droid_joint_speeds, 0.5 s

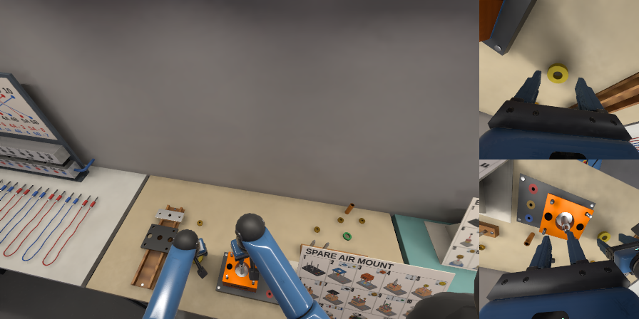R joints -29 -5 116 0 -110 17, 362 -60 995, 1 1 -100, -21 98 1, 32. L joints -16 -4 92 -4 -80 33, 428 129 871, 15 2 -99, -28 96 -2, 68. Torso joints 841. Base. Camera 110 -8 1765, 66 -7 -74, -11 -99 0

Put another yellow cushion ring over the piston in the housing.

[0.75, 0.12, -0.03, 0.12, -0.11, -0.56, 0.66, -0.01, 0.07, -0.15, -0.03, 0.08, -0.09, 0.28, 0.000, 0.000, 0.000, 0.000]
